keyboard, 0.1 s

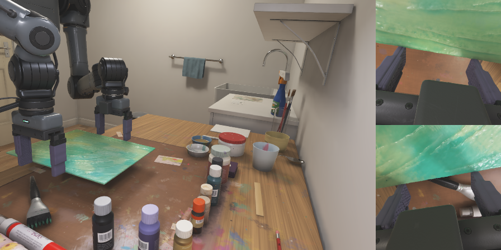R -316 265 479, 0 100 -3, 94 -1 -35, 94. L -225 265 721, 0 100 2, -94 -1 35, 94. Base. Camera 332, 2 29 96, 100 -8 0

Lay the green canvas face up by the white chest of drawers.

-
